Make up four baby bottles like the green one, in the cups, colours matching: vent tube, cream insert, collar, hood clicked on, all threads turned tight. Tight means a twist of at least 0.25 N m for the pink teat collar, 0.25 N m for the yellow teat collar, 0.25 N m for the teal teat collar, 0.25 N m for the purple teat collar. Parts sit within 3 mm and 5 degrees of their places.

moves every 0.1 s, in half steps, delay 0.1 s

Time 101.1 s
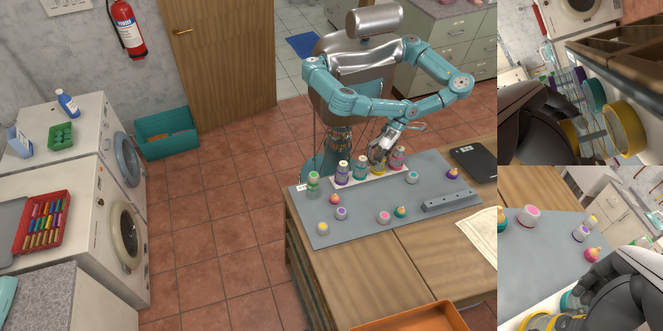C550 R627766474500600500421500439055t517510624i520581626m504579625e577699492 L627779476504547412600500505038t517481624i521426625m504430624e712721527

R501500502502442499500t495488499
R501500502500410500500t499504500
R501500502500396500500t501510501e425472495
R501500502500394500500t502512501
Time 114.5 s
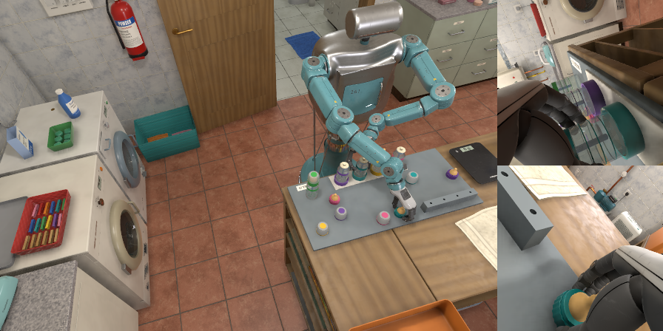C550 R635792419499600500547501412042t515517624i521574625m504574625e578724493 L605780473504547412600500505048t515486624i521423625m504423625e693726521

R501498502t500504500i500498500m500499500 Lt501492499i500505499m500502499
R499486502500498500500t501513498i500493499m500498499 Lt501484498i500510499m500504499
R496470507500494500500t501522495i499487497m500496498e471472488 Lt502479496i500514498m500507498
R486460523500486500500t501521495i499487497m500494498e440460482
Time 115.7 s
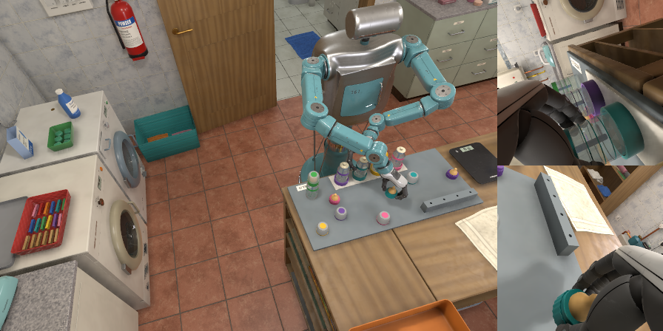C550 R625775436499600500583500444039t515519624i521574625m504573625e547712490 L605780473505548412600500505045t515483624i521424625m504423625e693727520

R483480528502462499500
R483480528500462500500
R485482527500460500500
R485482527500460500500
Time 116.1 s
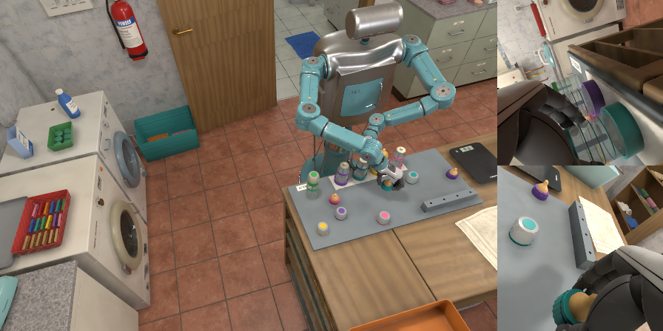C550 R622771443500600499596500470039t515519624i521574625m504573625e542714491 L605780473505548412600500505045t515483624i521424625m504423625e693727520

R485482525501462502500
R485482527501462502500
R485482527502462499500e496494501
R483480528502462499500
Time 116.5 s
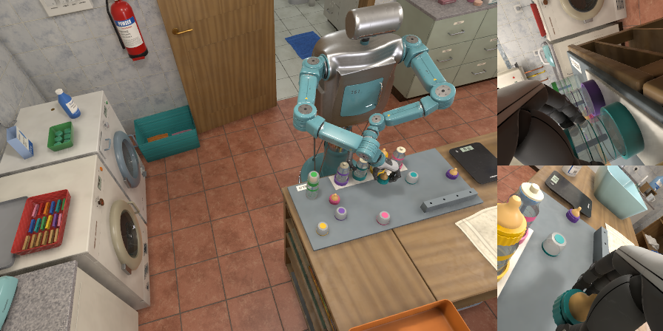C550 R618766449500600500600500503039t515519624i521574625m504573625e540714492 L605780473505547412600500505045t515483624i521424625m504423625e693727520

R483478528500462500500
R484478530500460500500
R483478532501460502500
R480476537501462502500
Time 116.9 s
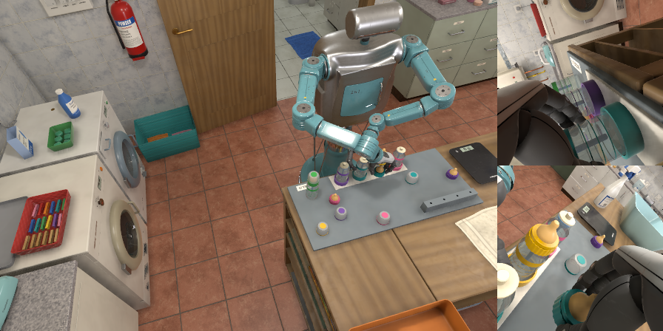C550 R614762456500600499595501532039t515519624i521574625m504573625e540713492 L605780473505547412600500505045t515483624i521424625m504423625e693727520

R477474542500462500500
R474470547500462500500
R471468550502464501500
R471472550502470501500e474484510
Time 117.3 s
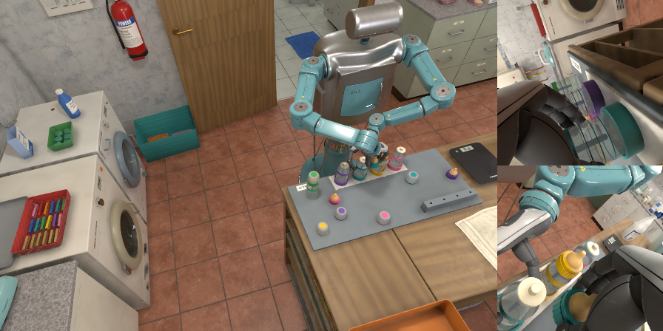C550 R609756464500600499584501554039t515519624i521574625m504573625e536711493 L605780473505547412600500505045t515483624i521424625m504423625e693727520

R474480545500476500500
R484498530500486500500
R493514512
R501516502
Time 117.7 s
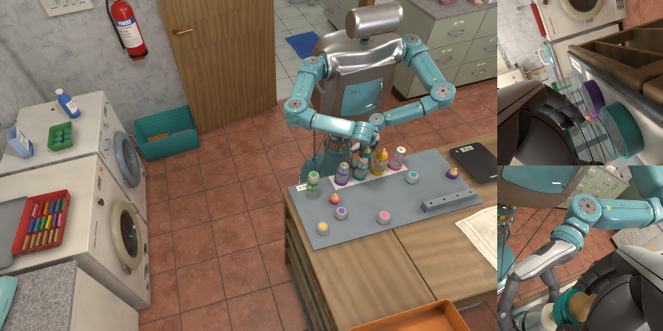C550 R605754472500600499575501566039t515519624i521574625m504573625e532711494 L605780473505547412600500505045t515483624i521424625m504423625e693726521

hold
hold
hold
R502514499
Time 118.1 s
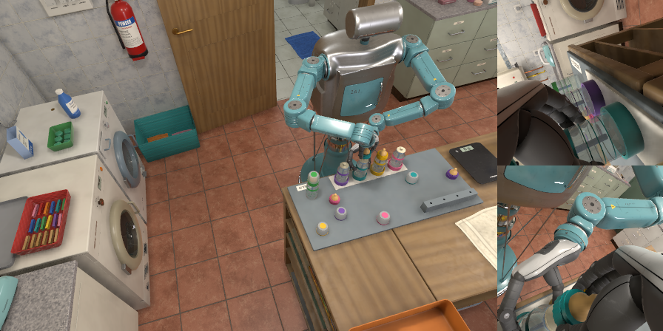C550 R605755472500600499576501566039t515519624i521574625m504573625e532711494 L605780473505547412600500505045t515483624i521424625m504423625e693726521

R502528501
R502534501
R502534499500498500500
R500532500
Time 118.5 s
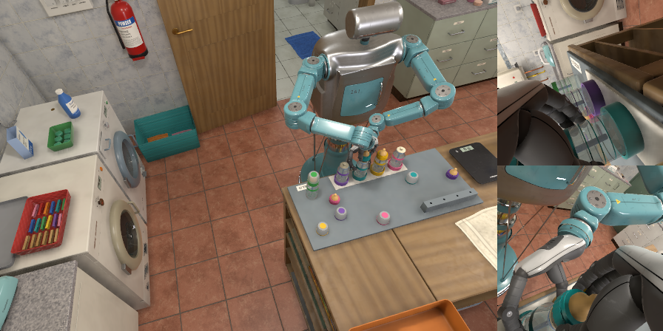C550 R605761472500600499575501566039t515519624i521574625m504573625e532714494 L605780473505547412600500505045t515483624i521424625m504423625e693726521

R500526500500508500500
R500516500500546500500e461498516
R501510502501586502500e432488531 L500500500
R499510502500602500500e426486539
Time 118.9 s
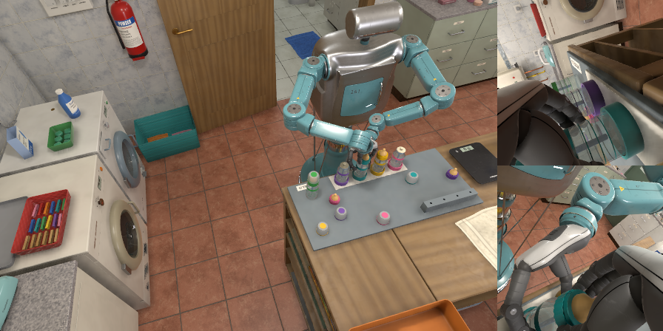C550 R605764472499600499588501548039t513519624i521573625m504573625e525714497 L605780473504547412600500505045t514484624i521424625m504423625e693727520

R501508502499600498500e441482534
R500506500499594498500
R500506500500588500500
R501506502500584500500
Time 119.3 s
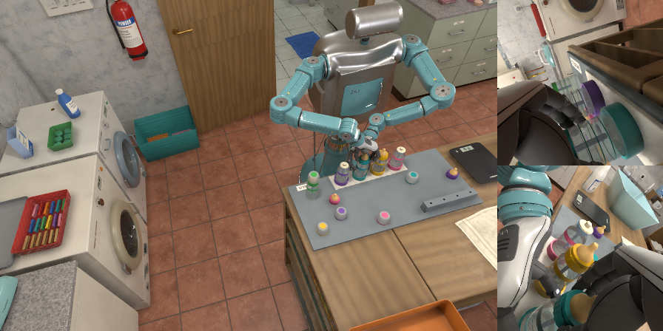C550 R606765473499600500598501479039t514518624i521572625m504573625e516710503 L605780473504547412600500505045t515484624i521424625m504424625e693727520

R501506502502586499500
R500506500502588499500
R502506499500594500500
R502506499501604502500
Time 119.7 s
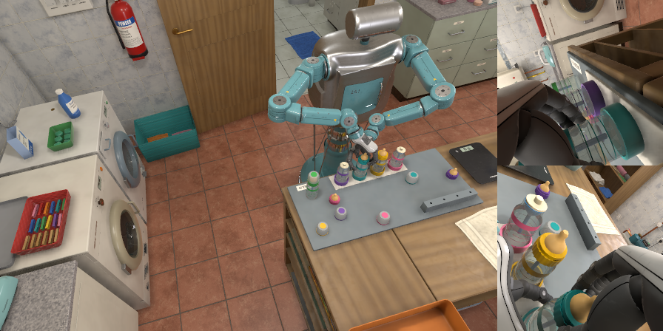C550 R606765473500600501559501420039t513519624i521572625m503573625e518711501 L605780473504547412600500505045t515484624i521424625m504424625e693727520

R502506499500612500500t504522496
R502506499500614500500
R502506499501612502500e605506460
R502506501501612502500e607472466
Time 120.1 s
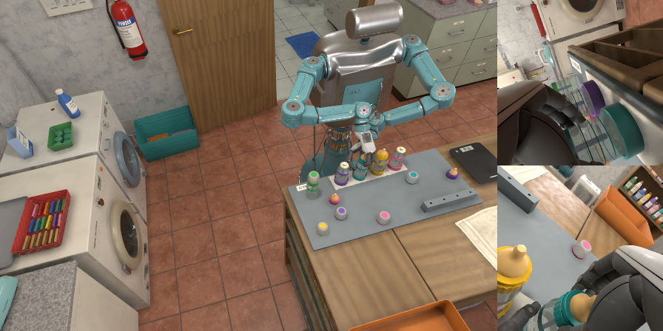C550 R606765472501600501492501400039t513519624i521572625m503573625e537713493 L605780473505547412600500505045t515484624i521424625m504424625e693727520

R502506501501612502500t503511498i499493499m501496499e603446475 Lt500479496
R500506500501612502500t500499500i500499500m500499500e600438487
R500506500501588502500i500501500m500501500e574462495
R502504501501544502500t500498500i500501500m500501500
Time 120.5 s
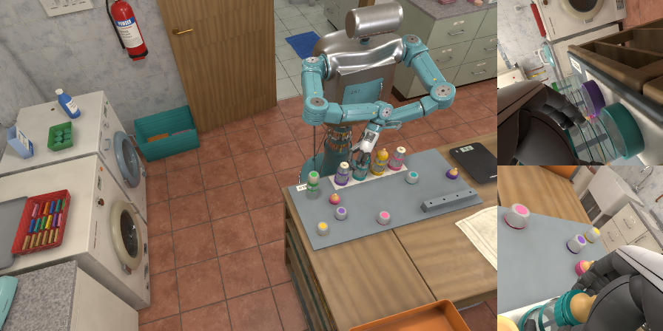C550 R606765472500600500420500441042t513518624i521574625m504575625e556703490 L605780473504547412600500505045t515484624i521424625m504424625e693727520

R501502502502488499500t500498500i500502500m500501500
R498500501502436499500t500497500i500502500m500501500
R498500501500404500500t501494500i500507500m500506500e432476510
R500500500500394500500i500508500
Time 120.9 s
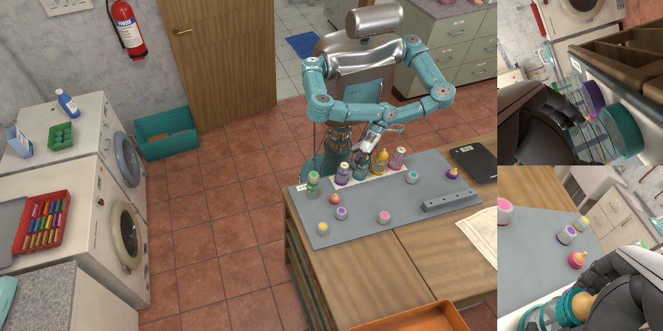C550 R606766472500600501438501422046t513515624i521576626m504577625e549700490 L605780473505547412600500505045t515484624i521424625m504424625e693727521

R501500502500394500500t502497500i500505500
R499500502499394498500i500501500e405492530
R499500502501394498500
R499498502502394499500
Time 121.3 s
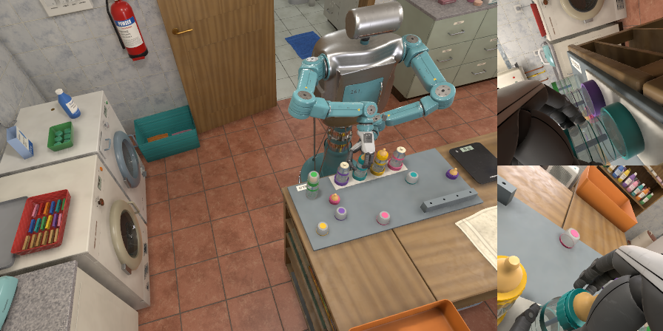C550 R606766472500600501522501402056t515512624i521582626m503582625e530698496 L605780473505547412600500505045t514484624i521424625m504424625e693726521

R498500501500398500500m501500500e432496537
R498500499500408500500
R498500499502416499500
R499500498501422498500
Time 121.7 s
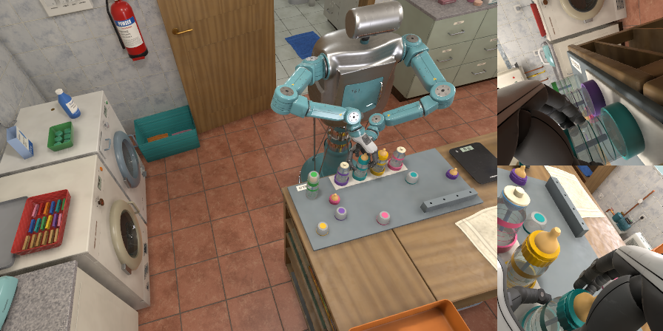C550 R606766473498600501580502440056t515511624i521582626m504582625e519697502 L605780473505547412600500505045t514484624i521424625m504424625e693726521

R499498498499428498500
R499498498500430500500
R499500498500426500500e503552491
R500500500499418498500e514574483
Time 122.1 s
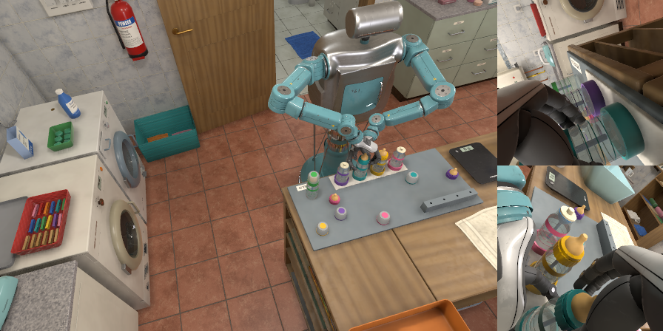C550 R606766472498600500598502481056t515511624i521582626m504582625e519702501 L605780473505547412600500505045t514484624i521424625m504424625e693726521

R498502501500410500500
R500500500500402500500
R501500502500396500500
R500500500500392500500
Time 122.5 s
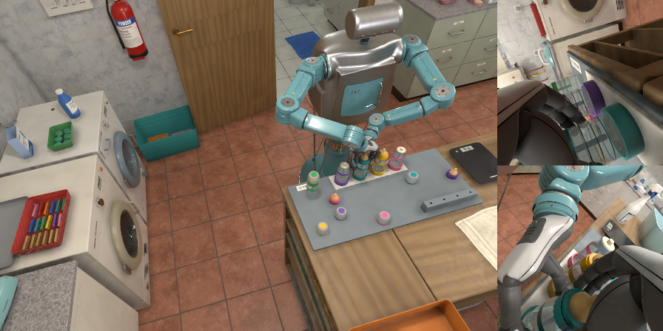C550 R605766472499600500588501547056t515511624i521582626m504582625e529711495 L605780473505548412600500505045t514484624i521424625m504424625e693727520

R499500498500392500500t500505500i500496500m500496500e597502467
R500502500498392501500i500495500m500495500
R500500500498408501500t500505500i500495500m500495500
R499500498499448502500t500504500i500495500m500495500
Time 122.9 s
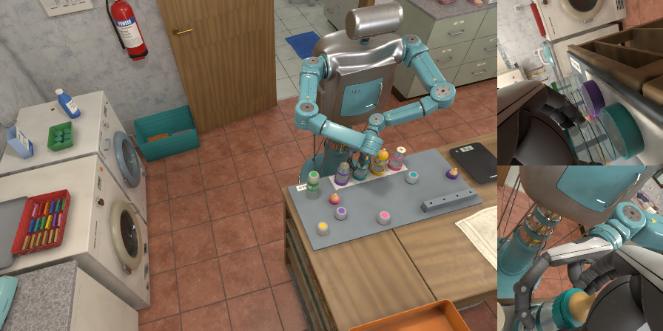C550 R606766472501600500522500598047t515515624i521578626m505578625e548712490 L605780473505548412600500505045t514484624i521424625m504424625e693727520

Rt500499500i500495500m500495500
Ri500494500m500495500
Ri500499500m500495500
R500500500500518500500m500495500
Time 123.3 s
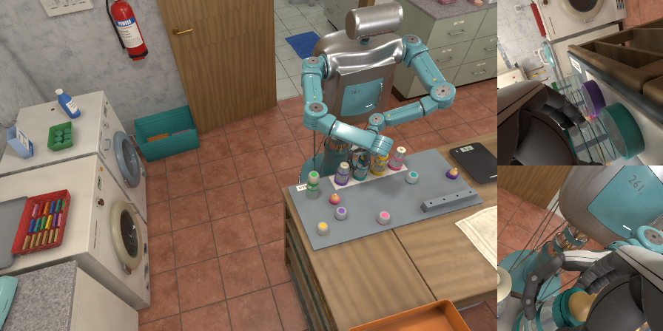C550 R605766472500600500515500599043t515515624i521573626m505573625e551712490 L605780473505547412600500505045t514484624i521424625m504424625e693727520

R500502500500558500500m500498500e448496509
R498502501498592501500t501508499i500494499
R498500501498606501500t501517498i499488498m500496498 Lt502479496
R501500502500608500500t502523496i499485496m500493497e405492532
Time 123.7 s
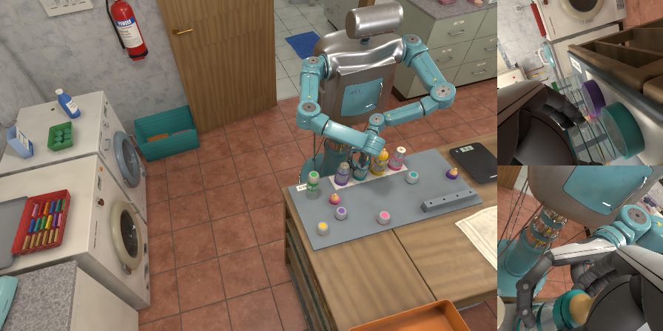C550 R605766472499600499558502581041t515515624i522572625m505572626e536712493 L605780473504547412600500505045t514484624i521424625m504423625e693727520

R501500502501608498500m500492497
R500498500499606498500t503522496i499485496m500491497
R500498500499596498500e445470531
R502500499499586498500m500492498
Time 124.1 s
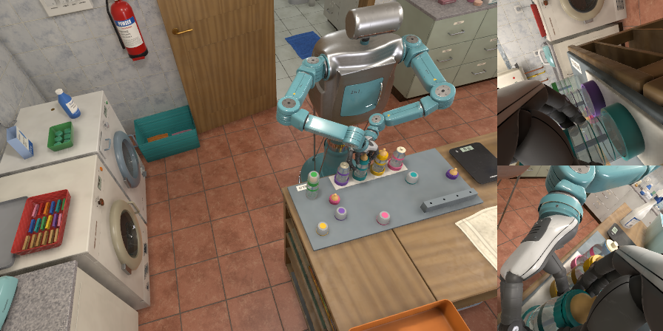C550 R605766472498600499600502509039t514517624i521571625m504571625e520707500 L605780473504547412600500505045t513484624i521424625m504423625e693726520

R502500499499580498500e478462517
R501498502499576498500
R501498502501574498500e499472504
R502500501502576499500t503519497i500487497 Le498496501
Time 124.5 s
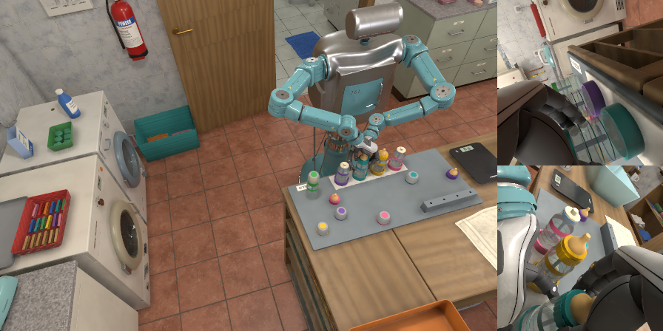C550 R606766473499600500592501460039t514517624i521571625m504571625e517700503 L605780473504547412600500505045t513484624i521424625m504423625e693727520

R502500499500580500500t503520496i500486497 Lt504479496m500508499
R502500499499584498500
R501502498500594500500t504522496i499485497
R501500496500604500500
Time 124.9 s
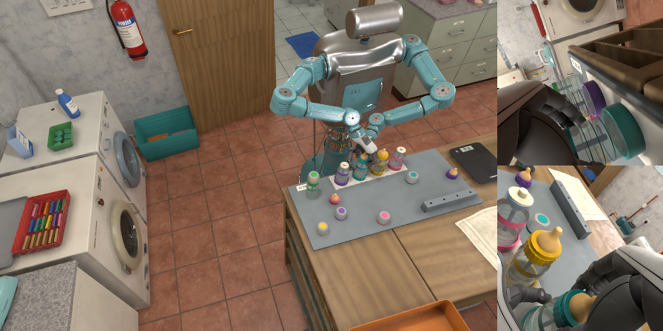C550 R606766472500600501545501411039t514517624i522571625m504571625e523700499 L605780473505547412600500505045t515484624i521424625m504424625e693726520

R501500498500608500500e592504460
R502500499500610500500
R500500500501610502500
R500500500501608502500t502515497i499489497m500494498e602496478
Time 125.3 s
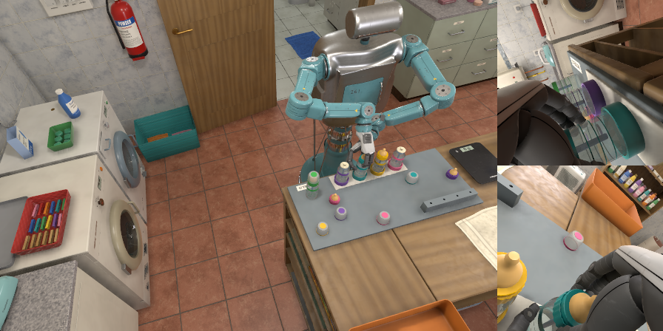C550 R606766472501600501478501403039t514517624i522571626m504571625e542702491 L605780473505547412600500505045t516484624i521424625m504424625e693726520

R501500502501608502500t501504500i500497500m500498500e598470487 Lt500478496
R501500502501598502500t500499500i500501500m500501500e584480494
R501498502501560502500t500499500i500501500m500501500
R501500502502512501500t501498500i500502500m500502500
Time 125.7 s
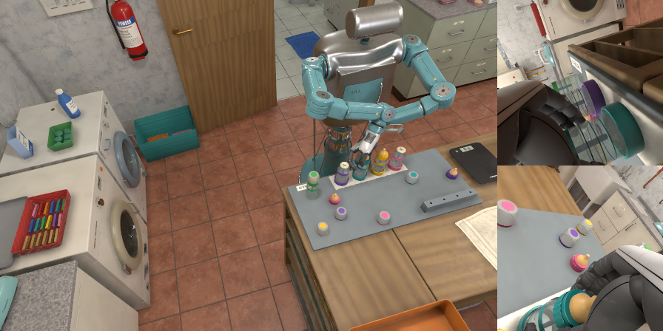C550 R606766471501600500417500443043t514515624i522573626m504573626e557699490 L605780473504547412600500505045t515484624i520424625m503424625e693726520

R501502504502456499500t501498500i500502500m500502500
R502500501502414499500t501495500i500508500m500507500
R501500502500396500500i499510499m501510499e429480513
R501500502500394500500t500498500i499507499m501508499
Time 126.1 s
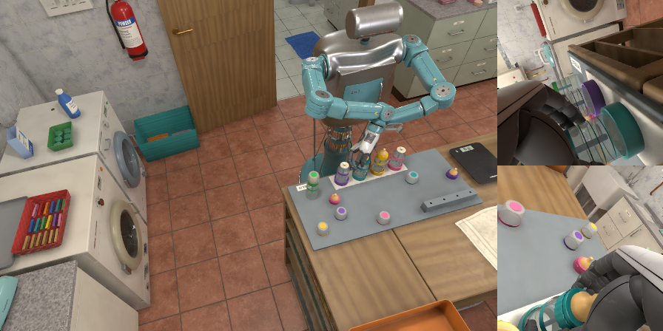C550 R606766472500600501447501415051t515512624i522579626m504578626e548696491 L605780473504547412600500505045t515484624i521424625m503424626e693726520

R499500502500394500500i499502500m500503500e406486526
R499500502500394500500i500499500m500499500
R499500502502394499500
R498500501502396499500e421498536
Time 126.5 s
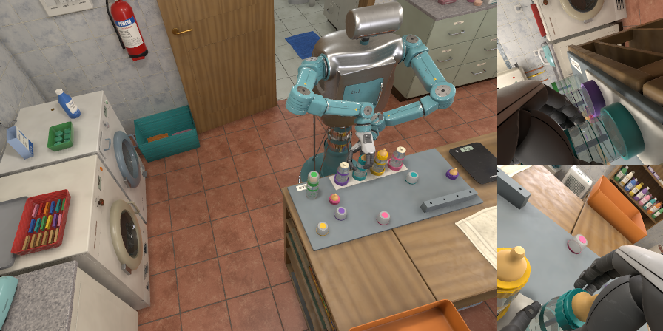C550 R606766472499600501524501403056t515511624i521583626m504583625e528695497 L605780473505547412600500505045t514484624i521424625m504424626e693726520

R498500501500406500500
R500500500502416499500
R500500500502422499500
R499498498499430498500
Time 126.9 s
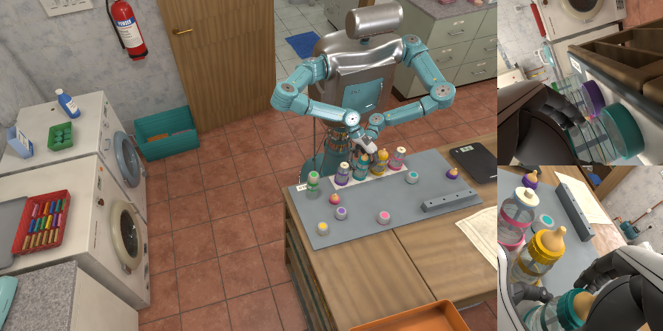C550 R606766473498600501584502445056t515511624i521582625m504582625e520693502 L605780473505547412600500505045t514484624i521424625m504424626e693726520

R499500498499434498500e494518500
R499500498500432500500e496550493
R499500498500424500500e502576487
R498500501500418500500
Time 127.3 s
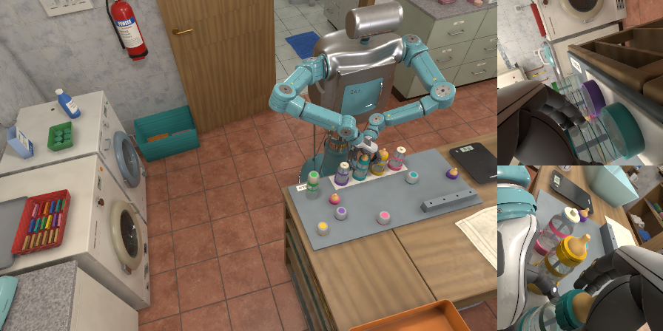C550 R606766472499600500599501486056t515511624i521582625m504582625e519702501 L605780473505547412600500505045t514484624i521424625m504424626e693726520

R498500501500408500500
R500500500500398500500
R500502500500394500500
R500500500499392498500i500499500
